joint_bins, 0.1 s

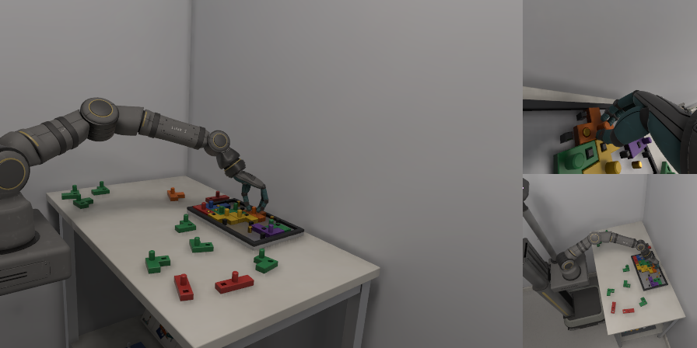R joints -22 66 -53 60 24 40 38, 675 -111 44, 3 -6 -100, 67 -74 7, 15, tips 12 24 105, 20 51 105, 6 52 106. Torso joints 524. Base. Camera -58 -972 435, 64 73 -25, 76 -64 7

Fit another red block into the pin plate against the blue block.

128 128 128 128 128 128 128 47 128 130 128 128 126 128 128 127 127 128 128 128 128
